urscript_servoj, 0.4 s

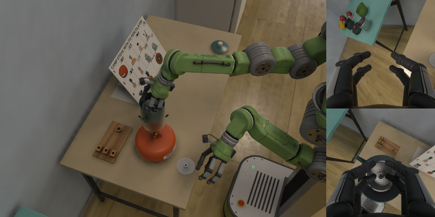R joints -34 46 46 12 28 -93 117, 664 205 384, 38 26 -89, 58 -82 0, 20, tips 18 -18 147, 18 18 147, -18 19 147, -18 -18 147. L joints -2 -68 80 101 -8 -113 138, 356 367 330, 25 70 -67, 43 -70 -57, 45, tips 19 31 146, 18 -30 146, -18 -30 147, -18 30 147. Torso joints 749. Base. Camera 281 800 1382, 26 -50 -83, -90 -43 -3
servoj([-0.6011, 0.8103, 0.8104, 0.2152, 0.4893, -1.6213, 2.0404]) # right
rq_move(215) # right
set_thumb([0.018, -0.018, 0.147]) # right
set_index([0.018, 0.018, 0.147]) # right
set_middle([-0.018, 0.019, 0.147]) # right
set_ring([-0.018, -0.018, 0.147]) # right
servoj([-0.0297, -1.1835, 1.3940, 1.7604, -0.1329, -1.9748, 2.4116]) # left
rq_move(164) # left
set_thumb([0.019, 0.031, 0.146]) # left
set_index([0.018, -0.030, 0.146]) # left
set_middle([-0.018, -0.030, 0.147]) # left
set_ring([-0.018, 0.030, 0.147]) # left
set_torso([0.749])
set_base([0.000, 0.000, 0.0000])

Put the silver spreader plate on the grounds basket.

servoj([-0.5973, 0.8313, 0.8716, 0.1895, 0.5288, -1.6948, 2.0657]) # right
rq_move(211) # right
set_middle([-0.018, 0.018, 0.147]) # right
servoj([-0.0426, -1.1502, 1.3662, 1.7068, -0.0980, -1.9228, 2.4512]) # left
rq_move(170) # left
set_thumb([0.019, 0.029, 0.146]) # left
set_index([0.018, -0.027, 0.146]) # left
set_middle([-0.018, -0.027, 0.146]) # left
set_ring([-0.018, 0.027, 0.146]) # left
